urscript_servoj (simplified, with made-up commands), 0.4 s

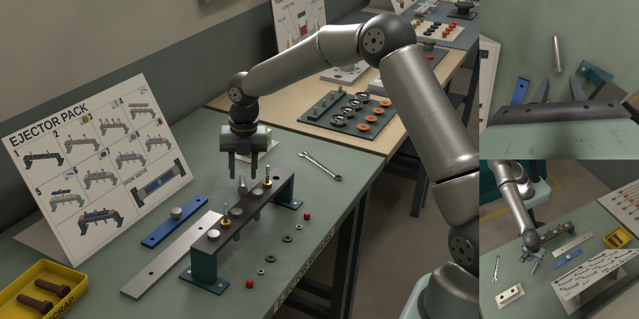R joints 32 43 23 85 -20 55 56, 607 -178 70, 1 -2 -100, -85 -52 0, 40. Torso joints 516. Camera 11 841 795, 44 -74 -50, -86 -52 1
servoj([0.5569, 0.7527, 0.3957, 1.4917, -0.3521, 0.9513, 0.9690])
rq_move(163)
set_torso([0.516])

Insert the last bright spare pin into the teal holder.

servoj([0.5518, 0.7684, 0.3835, 1.4775, -0.3586, 0.9444, 0.9755])
